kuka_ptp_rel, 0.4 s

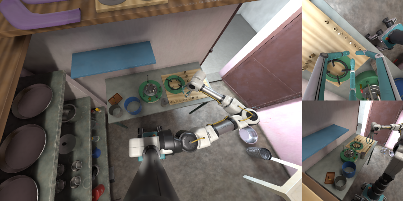R joints 102 81 -103 127 90 -86 -61, 443 -388 163, 1 2 -100, -30 95 2, 24, tips 0 -18 200, 16 9 200, -16 9 200. Torso joints 376. Base. Camera 52 -16 1075, 36 -3 -93, -9 -100 -1

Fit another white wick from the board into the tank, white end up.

PTP_REL {A1 -6.15, A2 -0.02, A3 -3.05, A4 -1.70, A5 -6.19, A6 5.99, A7 -1.26}
GRIP(23.4)
